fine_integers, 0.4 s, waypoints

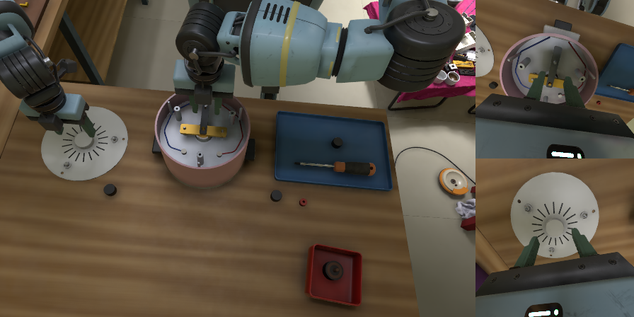R 393 -392 65, 0 0 -100, -1 100 0, 64. L 351 -85 152, 0 0 -100, -1 100 0, 37. Base. Camera 718 -32 730, -40 4 -92, -7 100 7
39291,-39221,6454,-100,31398,21,6443,35145,-8507,15200,-210,31407,16,3696,0,0,0

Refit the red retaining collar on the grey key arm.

39299,-39205,6469,-99,31397,18,6443,42729,4308,16767,3305,31224,65,3696,-3,-20,0
